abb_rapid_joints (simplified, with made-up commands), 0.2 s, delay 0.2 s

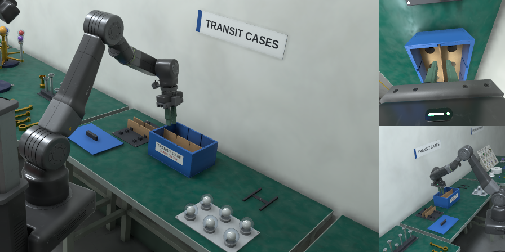R joints 9 43 73 -13 66 -76, 593 -201 943, -7 -20 -98, 95 -31 0, 20. Torso joints 428. Base. Camera -908 -827 1729, 84 31 -44, 39 -91 11
MoveAbsJ [9.5,43.5,73.2,-13.3,66.0,-75.5], v10, fine, tool0;
g_MoveTo 19.7;
Set_torso [428.3];
Set_base [0.0,0.0,0.0];

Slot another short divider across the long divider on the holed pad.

MoveAbsJ [-3.5,48.8,71.1,-25.0,71.9,-57.9], v300, fine, tool0;
Set_base [0.0,-0.1,0.0];
